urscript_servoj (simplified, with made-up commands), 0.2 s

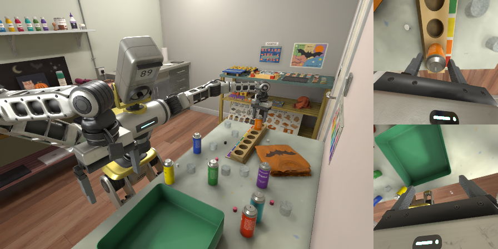R joints -10 134 33 101 -44 96 -150, 358 -298 312, 0 0 -100, 0 -100 0, 110. L joints 123 77 -125 50 -83 92 -130, 367 666 108, 0 0 -100, -98 19 0, 62. Torso joints 317. Base. Camera 718 -447 632, -58 68 -45, 77 64 -4
right: servoj([-0.1804, 2.3326, 0.5710, 1.7614, -0.7744, 1.6717, -2.6109])
right: rq_move(0)
left: servoj([2.1403, 1.3493, -2.1853, 0.8760, -1.4412, 1.6043, -2.2688])
left: rq_move(111)
set_torso([0.317])
set_base([0.000, 0.000, 0.0000])

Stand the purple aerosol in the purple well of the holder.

left: servoj([2.1730, 1.3385, -2.1690, 0.8613, -1.4631, 1.6496, -2.2733])
